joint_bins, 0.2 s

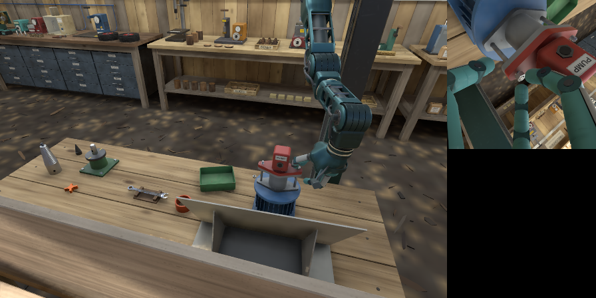R joints -106 43 47 -2 -94 147, 17 427 213, 52 -46 -72, 54 -47 70, 34, tips 0 -46 152, 12 7 152, -13 7 153. Torso joints 834. Base. Camera 50 1076 692, 27 -78 -56, -95 -32 -1

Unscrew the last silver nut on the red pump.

129 131 117 128 135 134 58 128 128 128 128 128 128 128 128 128 128 128 128 128
